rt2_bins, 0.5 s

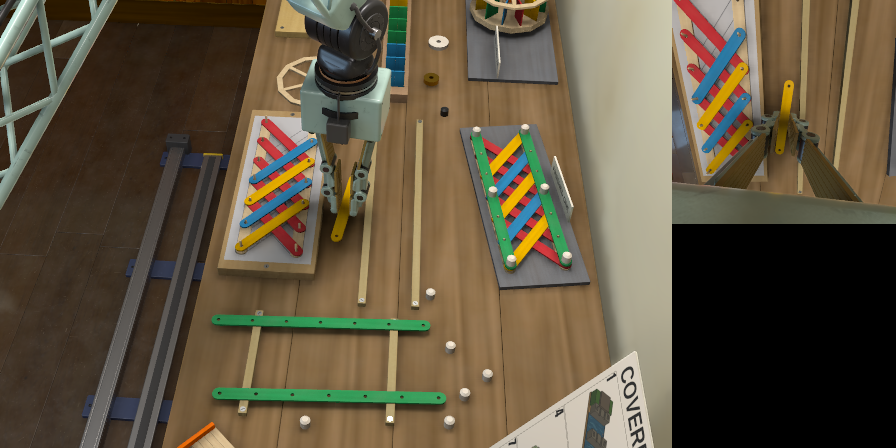R 481 657 38, 0 0 -100, 99 -14 0, 17. Camera 554 -377 1079, -6 68 -73, 100 8 0

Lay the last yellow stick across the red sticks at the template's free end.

0 91 174 167 128 127 73 234
